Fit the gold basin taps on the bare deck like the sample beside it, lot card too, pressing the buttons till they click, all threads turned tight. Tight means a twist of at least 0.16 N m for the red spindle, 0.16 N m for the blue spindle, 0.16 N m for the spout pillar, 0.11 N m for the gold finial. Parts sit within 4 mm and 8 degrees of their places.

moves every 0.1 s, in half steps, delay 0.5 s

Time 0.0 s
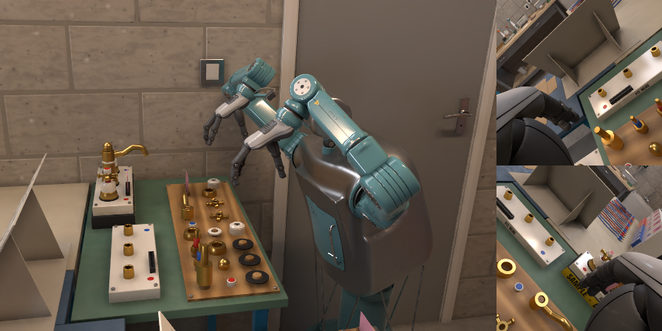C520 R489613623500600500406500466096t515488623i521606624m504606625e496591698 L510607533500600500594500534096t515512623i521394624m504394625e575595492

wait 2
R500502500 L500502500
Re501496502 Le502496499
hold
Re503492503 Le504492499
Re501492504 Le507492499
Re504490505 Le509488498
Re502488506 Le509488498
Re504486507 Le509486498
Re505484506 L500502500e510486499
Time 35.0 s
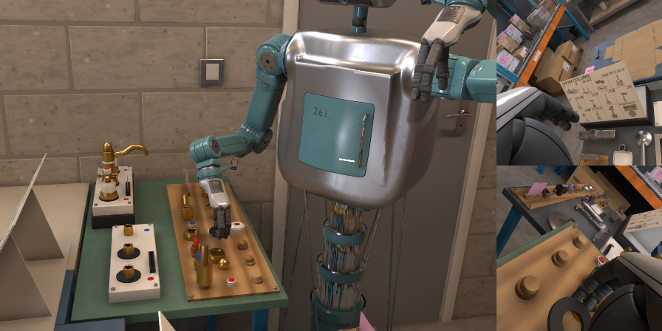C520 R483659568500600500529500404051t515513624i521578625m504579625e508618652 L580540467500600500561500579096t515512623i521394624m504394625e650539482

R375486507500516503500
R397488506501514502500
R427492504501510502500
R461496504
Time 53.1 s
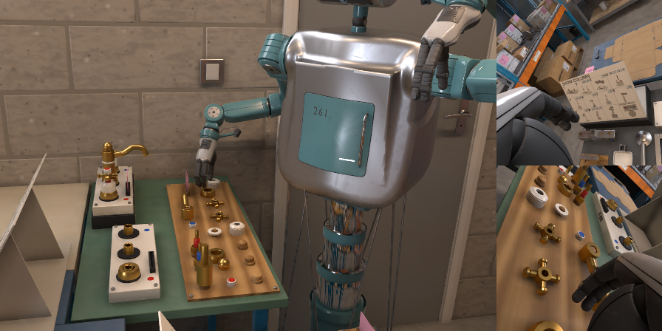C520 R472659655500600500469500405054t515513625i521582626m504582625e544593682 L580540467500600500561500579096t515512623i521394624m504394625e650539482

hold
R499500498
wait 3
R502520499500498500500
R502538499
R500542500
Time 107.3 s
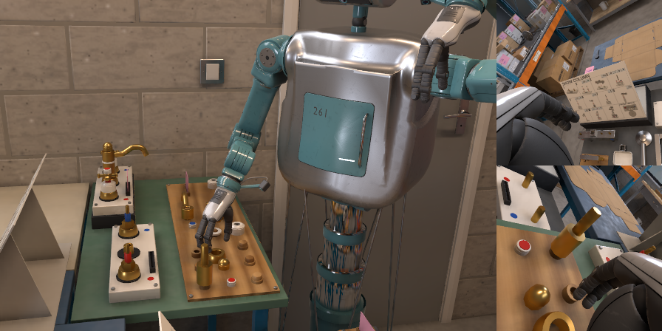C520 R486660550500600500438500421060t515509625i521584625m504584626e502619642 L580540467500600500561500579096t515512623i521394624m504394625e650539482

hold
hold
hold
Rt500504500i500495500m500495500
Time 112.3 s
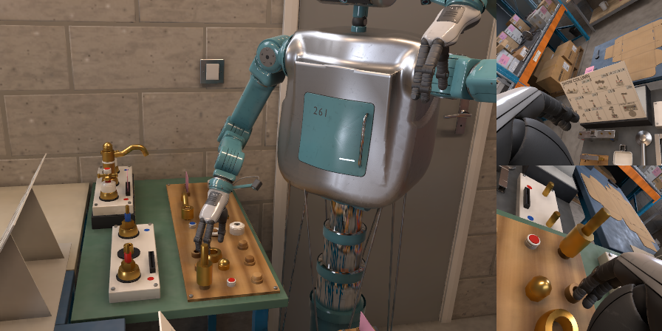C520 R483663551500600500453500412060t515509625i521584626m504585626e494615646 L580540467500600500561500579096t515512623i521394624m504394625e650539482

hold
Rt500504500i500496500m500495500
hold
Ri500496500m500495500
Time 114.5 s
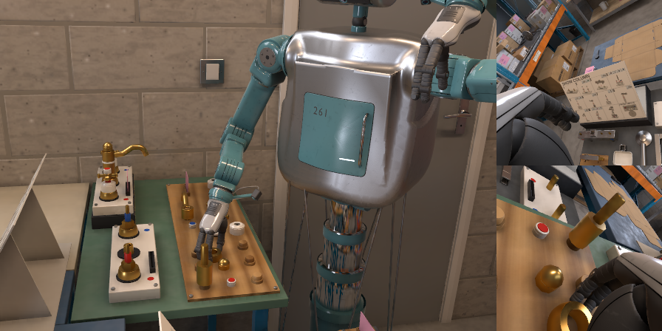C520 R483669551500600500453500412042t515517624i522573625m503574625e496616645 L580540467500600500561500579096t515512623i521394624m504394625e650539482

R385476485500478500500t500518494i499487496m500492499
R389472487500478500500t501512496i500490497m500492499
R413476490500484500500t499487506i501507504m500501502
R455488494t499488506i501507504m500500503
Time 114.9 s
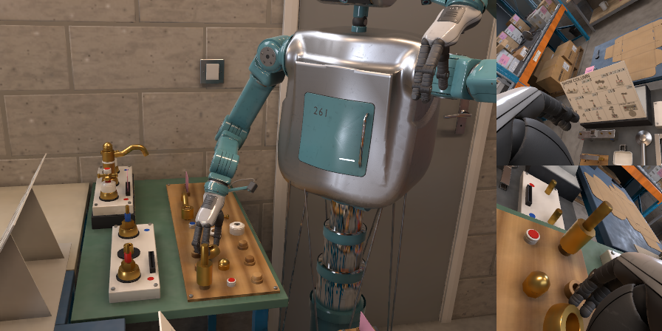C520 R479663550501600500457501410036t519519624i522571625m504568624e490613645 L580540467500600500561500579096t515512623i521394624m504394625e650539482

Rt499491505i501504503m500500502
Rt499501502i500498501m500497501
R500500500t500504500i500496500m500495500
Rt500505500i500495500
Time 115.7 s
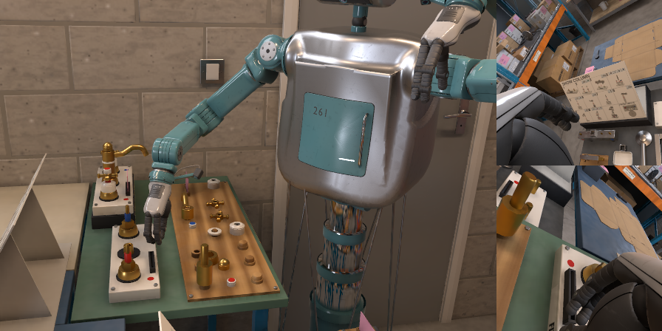C520 R449656547500600501474501403011t515534624i521560625m504559625e471601639 L580540467500600500561500579096t515512623i521394624m504394625e650539482

R551508501500548500500t500482500i500518500m500514499
R559508502500558500500t500481500i500519500m500518500
R562510499500562500500t500481500i500518500m500517500
R562510499500564503500t500486500i500513500m500516501
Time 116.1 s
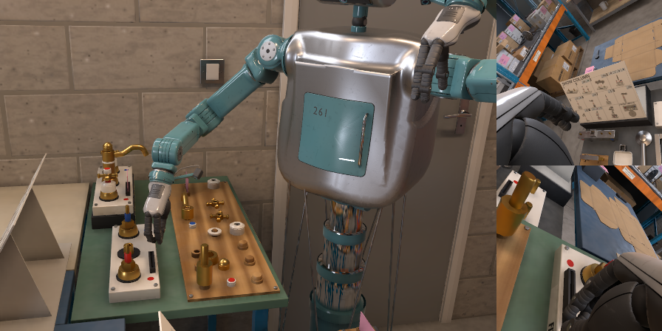C520 R449656546500600501474501403000t515540624i521554625m504554625e471601639 L580540467500600500561500579096t515512623i521394624m504394625e650539482

R564510501500564503500m500509500
R564510501500564500500
R561510500500562500500
R555508500501556502500e573522453
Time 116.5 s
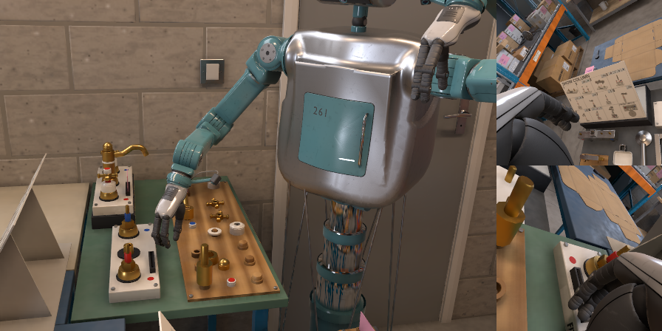C520 R458657547501600500447501415032t515523625i521571625m504569625e481609639 L580540467500600500561500579096t515512623i521394624m504394625e650539482

R545506501501544502500e544512462
R524504500501524502500e516504479
R507502499e503500492
hold
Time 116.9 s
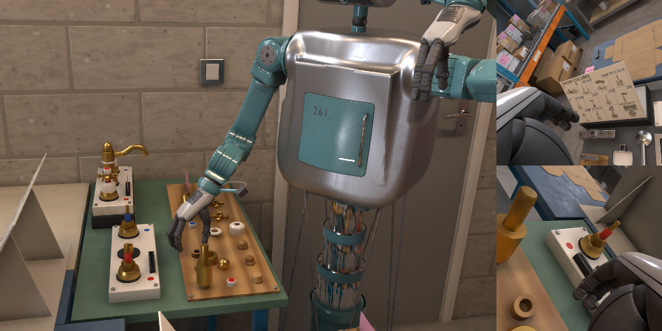C520 R471659547500600499414500449059t515510625i521584625m504584625e500620632 L580540467500600500561500579096t515512623i521394624m504394625e650539482

hold
R500522500e488498505
R497540500500498503500e487498509
R497544500e485498507
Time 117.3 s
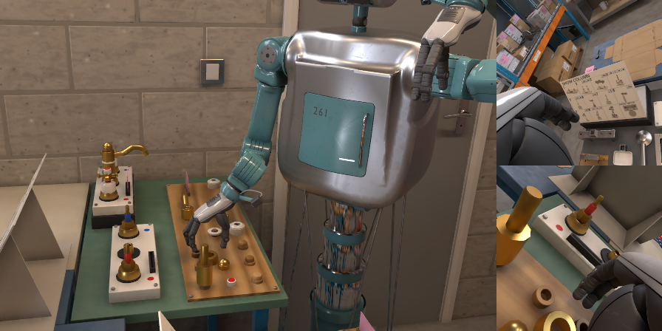C520 R480660547499600500402499479060t515509625i521584625m504584625e511623625 L580540467500600500561500579096t515512623i521394624m504394625e650539482

R500536500e490498503
R500520500
hold
hold
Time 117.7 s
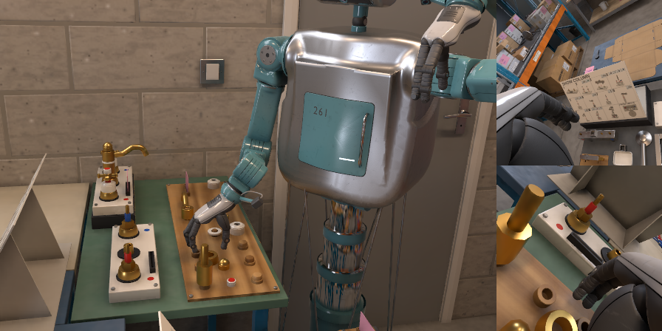C520 R481662547499600500402500479060t515509625i521584625m504584625e510623625 L580540467500600500561500579096t515512623i521394624m504394625e650539482

Rt501503500i500497500m500497500
Rt501506500i500495500m500495500
Rm500495500
Ri500495500m500495500
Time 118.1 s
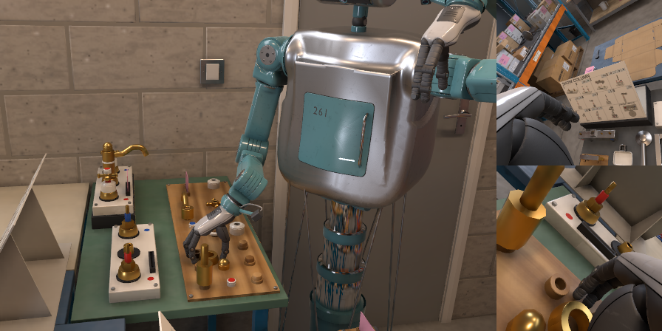C520 R480669546498600500402498478060t515509624i521584625m504584625e508623626 L580540467500600500561500579096t515512623i521394624m504394625e650539482

Ri500495500m500495500
Ri500495500m500495500
Rt500505500i500495500m500495500
Ri500495500m500499500
Rt500501500i500498500m500501500
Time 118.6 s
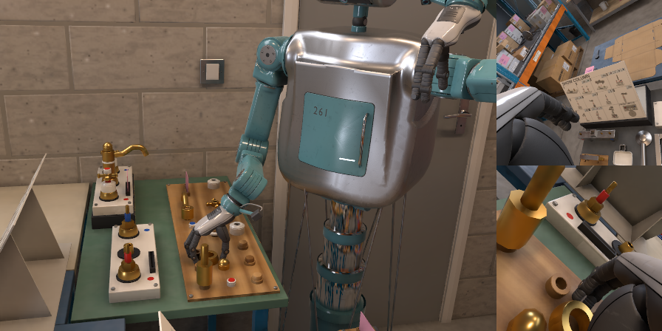C520 R480669547499600500402499478055t515510624i521580625m504580625e508623626 L580540467500600500561500579096t515512623i521394624m504394625e650539482

Rt501508499i500496499m500498499
Rt501516498i499492498m500495498
Rt502523497i499488497m500492498
Rm500494499
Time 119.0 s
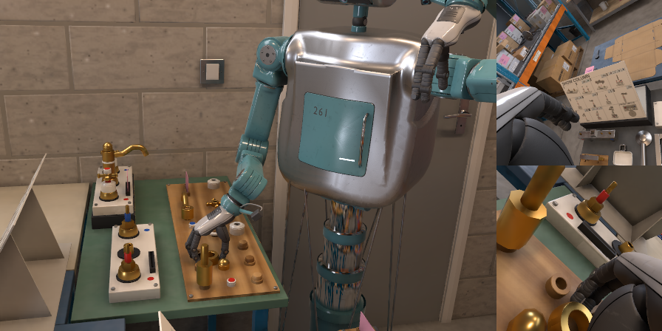C520 R480669546499600500402499478048t515512624i521575626m504575625e508623626 L580540467500600500561500579096t515512623i521394624m504394625e650539482

Rt502522497i500487498m500493499
hold
Rt502522496i500487497m500492498
hold
hold
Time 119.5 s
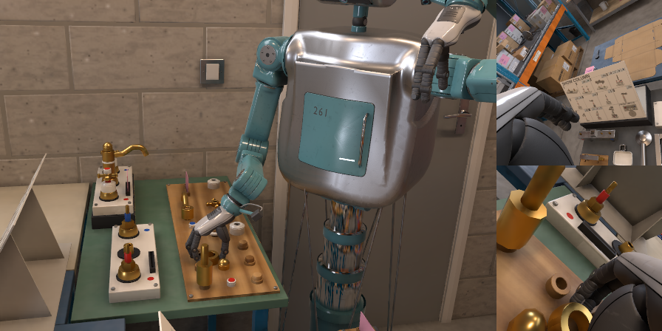C520 R480669546499600500402499478045t515513624i521572625m504574625e508623626 L580540467500600500561500579096t515512623i521394624m504394625e650539482

R498500501
R498494501
R498486501
R500478500
R500472500
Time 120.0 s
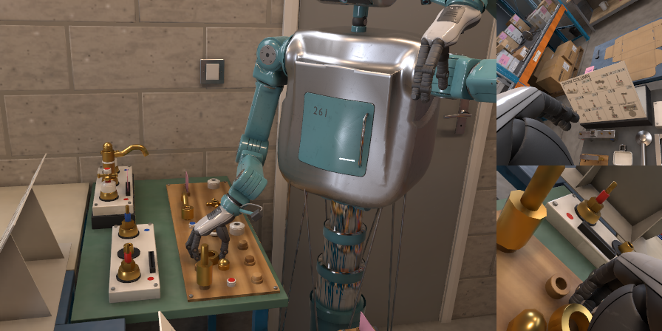C520 R480669546499600500402499478044t515514624i522571625m504573625e508623626 L580540467500600500561500579096t515512623i521394624m504394625e650539482

R500468500
R500470500
R500476500
R500486500
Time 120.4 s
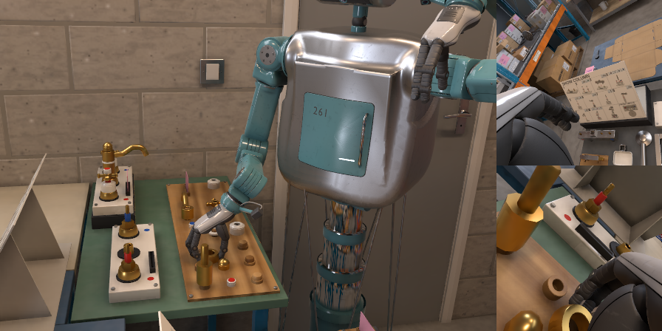C520 R480667547498600500402498478043t515515624i522571625m504573625e508623626 L580540467500600500561500579096t515512623i521394624m504394625e650539482

hold
hold
hold
R475496498500488500500
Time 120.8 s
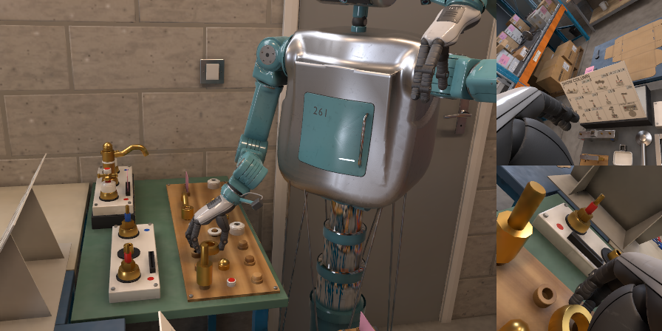C520 R480661547498600500402498478042t515515624i522571625m504573625e507623626 L580540467500600500561500579096t515512623i521394624m504394625e650539482

R444490496502472499500
R411484495502458499500
R393482492502448499500e400458533
R384480491502442499500
R383478492503440500500
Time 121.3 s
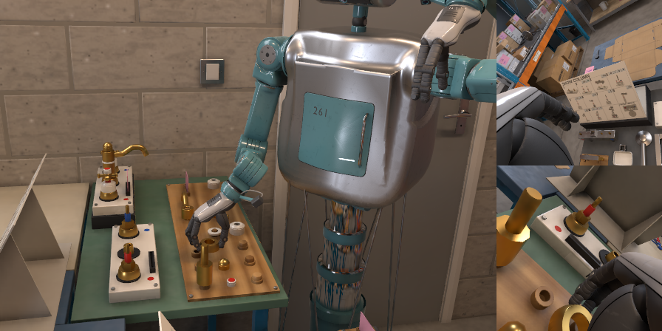C520 R480660547498600500402498478042t515515624i522571625m504573625e507623625 L580540467500600500561500579096t515512623i521394624m504394625e650539482

R383478492503442500500
R389480493504444502500t500521497i499488497m501492498
R408482494504454502500
R434488496503468500500
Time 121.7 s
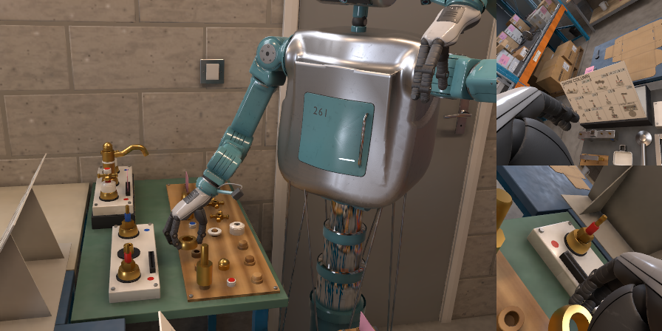C520 R463657545499600501412499452042t515515624i522571625m504573625e492617630 L580540467500600500561500579096t515512623i521394624m504394625e650539482

R466492497502484499500
R489496499
hold
hold
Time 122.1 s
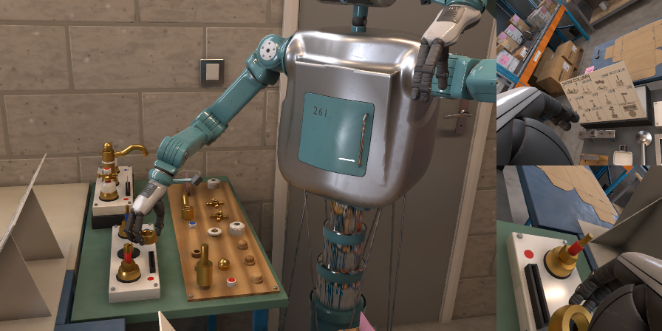C520 R439653544498600503441501420042t515515624i522571625m504573625e473604632 L580540467500600500561500579096t515512623i521394624m504394625e650539482

R502516499500500503500
R503528500501500504500
R503528500t502521496
R500522500
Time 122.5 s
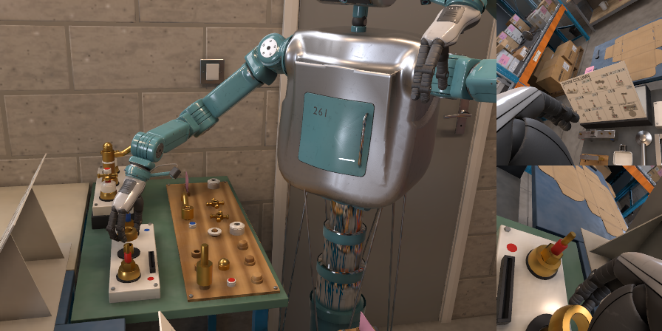C520 R430651543498600504453503412042t514515624i522571625m504574625e467599630 L580540467500600500561500579096t515512623i521394624m504394625e650539482

R500520500
R502520499
R500522500
R500522500
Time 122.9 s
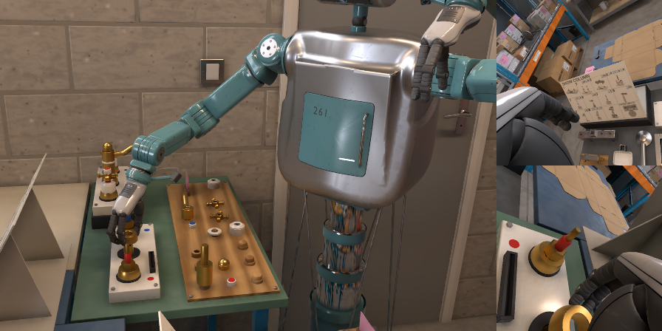C520 R430654543496600505453502412042t514515624i522571625m504574625e468600630 L580540467500600500561500579096t515512623i521394624m504394625e650539482

R500516500
hold
hold
hold
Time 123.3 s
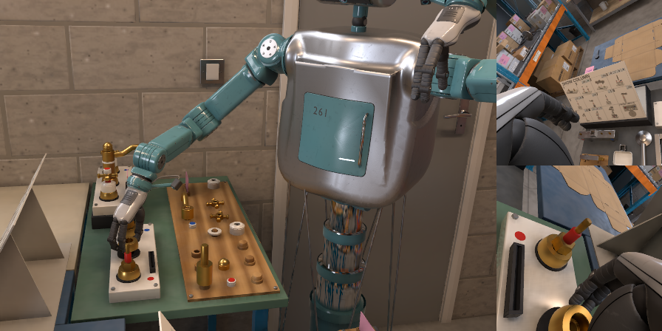C520 R430659543496600505453502412042t514515624i522571625m504574625e470601629 L580540467500600500561500579096t515512623i521394624m504394625e650539482

R500502500500498500500t502516498i499491498m500493498
R500502500500496500500t501505500i500497500m500498500
R500502500500496500500t500499500i500501500m500501500
R500498500t500499500i500501500m500502500
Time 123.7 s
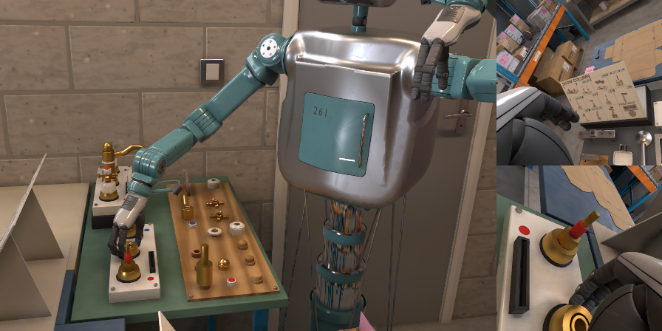C520 R430662543496600505453502412042t514515624i522571625m504574625e470602628 L580540467500600500561500579096t515512623i521394624m504394625e650539482

R501474502t500499500i500502500m500502500
R507450505t500498500i500502500m500502500
R534456524499480498500t500495500i500508500m500506500
R565480545499454496500t500494500i500512500m500510500
R585498559499440496500t500497500m500508500
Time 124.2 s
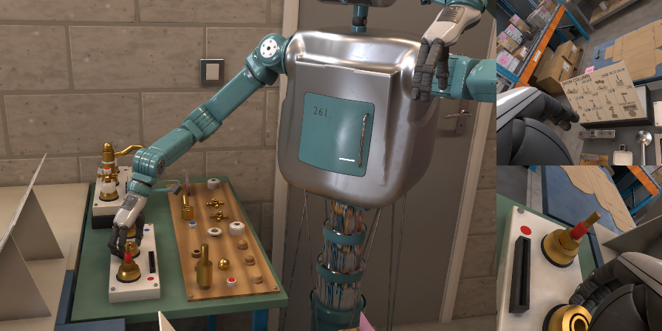C520 R430662543495600505455502411045t514513625i522572625m504574625e470602628 L580540467500600500561500579096t515512623i521394624m504394625e650539482

R593506565499436496500
R598510569498434494500t501500500i499502500
R602512570498436494500
R604510572499442496500
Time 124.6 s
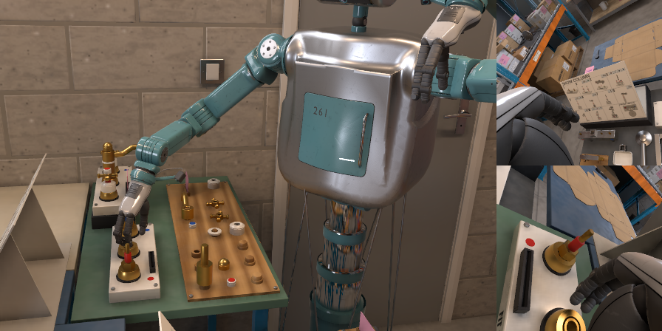C520 R435655546495600504464502407053t514510625i522577625m504579625e468599633 L580540467500600500561500579096t515512623i521394624m504394625e650539482

R605510573499446496500
R605510573499450496500
R606512572500454497500
R605512571500460497500
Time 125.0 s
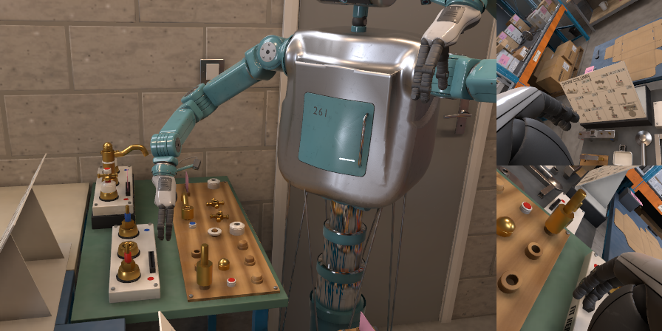C520 R455656560497600501510501401062t515508625i521585625m504585625e466591650 L580540467500600500561500579096t515512623i521394624m504394625e650539482

R600510567500466497500
R579506556502474499500
R558506540502484499500
R531504521502492499500
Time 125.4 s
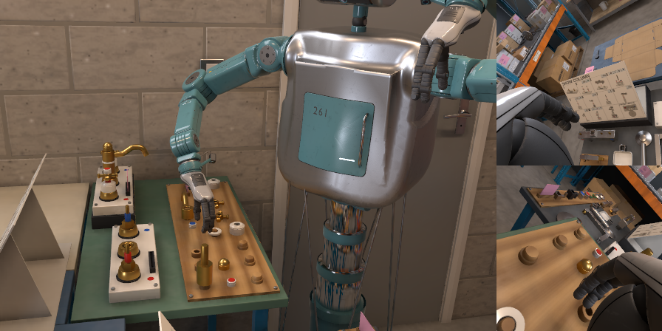C520 R477658575498600499547500412063t515508625i521585625m504585625e466582660 L580540467500600500561500579096t515512623i521394624m504394625e650539482

hold
hold
hold
R499520498t500505500i500495500m500496500
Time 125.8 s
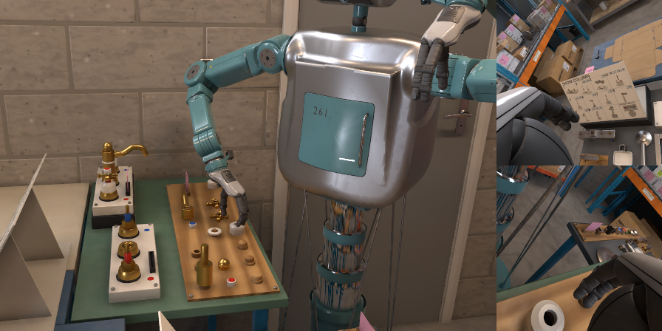C520 R496659588499600499565500424063t515508625i521585625m504585625e467576666 L580540467500600500561500579096t515512623i521394624m504394625e650539482

R499540498
R499542498t500501500i500499500m500499500
R500532500t500506500i500497500m500498500
R500518500t500501500i500499500m500499500
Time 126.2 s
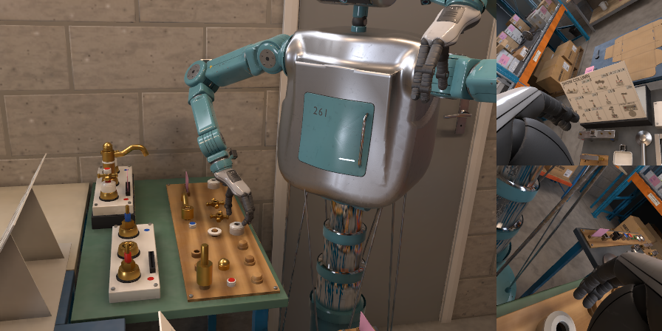C520 R499660590500600500567500426063t515508625i521585625m504585625e467576666 L580540467500600500561500579096t515512623i521394624m504394625e650539482

R500508500t500506500i500495500m500497500
Rt500499500i500501500m500499500
Ri500501500
Rt500502500i500497500m500497500
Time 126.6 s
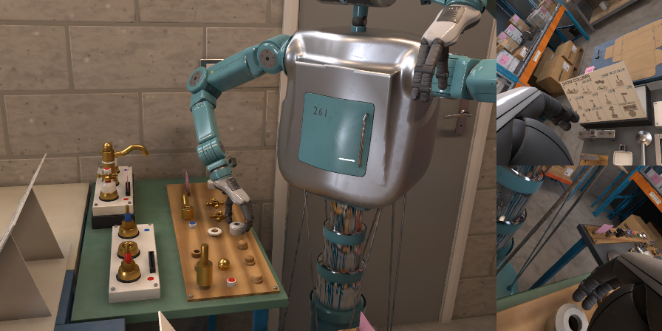C520 R498667590500600500567500426056t515511625i521582625m504582625e469581666 L580540467500600500561500579096t515512623i521394624m504394625e650539482

Rt500505500i500495500m500495500
Ri500495500m500495500
Rt500505500i500495500m500495500
Rt500504500i500495500m500495500
Rt500504500i500494500m500495500
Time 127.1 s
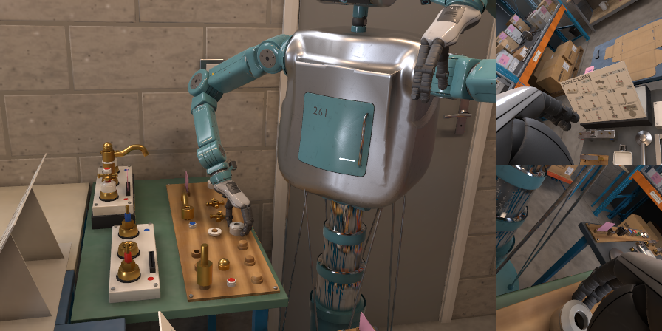C520 R499669590500600500567500426051t515514625i521580625m504580626e470582665 L580540467500600500561500579096t515512623i521394624m504394625e650539482

Rt500501500i500499500m500499500
Rt500508498i500495499m500498499
Rt501517496i500491497m500496498
Rt501521495i500487497m500494498
